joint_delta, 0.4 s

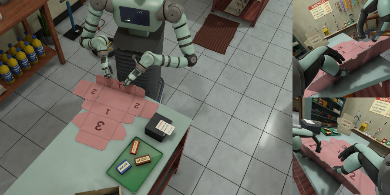R joints 22 23 -26 133 44 -99 83, 432 -68 913, 14 41 -90, 98 3 17, 26, tips 12 20 105, 18 59 105, 3 59 105. L joints 30 36 -44 125 30 -71 86, 443 33 871, 17 -45 -88, -95 16 -27, 27, tips 13 -19 104, 18 -59 105, 4 -58 105. Torso joints 237. Base. Camera 1463 382 2180, -58 -13 -80, -23 97 2

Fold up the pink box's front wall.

R493492487500462510504500t500499500i500500500m500500500 L496499498495492509497499t500498500i500501500m500501500 B500500500
